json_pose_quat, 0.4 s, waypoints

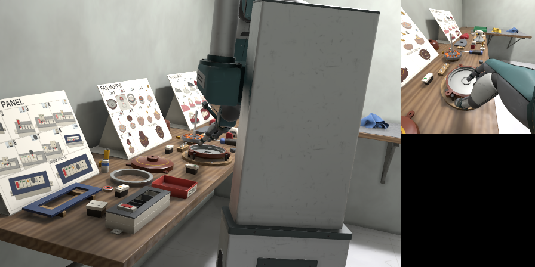R 668 92 94, 34 51 -79, 83 -56 0, 36, tips 15 11 125, 15 82 126, 6 44 74. Base. Camera -1031 316 504, 97 -11 -22, -10 -99 10
{"arm": {"position": [0.668, 0.092, 0.094], "rotation": [0.153, -0.835, -0.444, -0.287], "gripper": 0.036, "thumb": [0.015, 0.011, 0.125], "index": [0.015, 0.082, 0.126], "middle": [0.006, 0.044, 0.074]}, "base": [0.000, 0.000, 0.000]}

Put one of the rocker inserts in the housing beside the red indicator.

{"arm": {"rotation": [0.153, -0.834, -0.444, -0.290], "gripper": 0.037}, "base": [0.061, 0.003, 0.098]}
